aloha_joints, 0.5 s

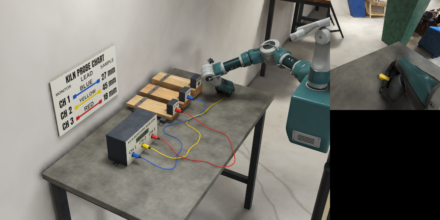R joints 91 38 -118 68 -101 102 8, 571 -381 834, 22 -36 -91, -86 -51 -1, 2, tips 18 33 104, 19 57 105, 6 43 71, -10 40 63, -21 39 56. Torso joints 643. Base. Camera -171 1414 1957, 45 -71 -54, -85 -53 -1
[1.588, 0.663, -2.057, 1.186, -1.759, 1.784, 0.136, 0.02, 0.018, 0.033, 0.104, 0.019, 0.057, 0.105, 0.006, 0.043, 0.071, -0.010, 0.040, 0.063, -0.021, 0.039, 0.056, 0.643, 0.000, 0.000, 0.000]

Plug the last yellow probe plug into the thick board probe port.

[1.592, 0.668, -2.057, 1.194, -1.757, 1.789, 0.136, 0.00, 0.019, 0.044, 0.100, 0.020, 0.045, 0.101, 0.006, 0.043, 0.065, -0.009, 0.041, 0.058, -0.021, 0.040, 0.053, 0.643, 0.000, 0.000, 0.000]
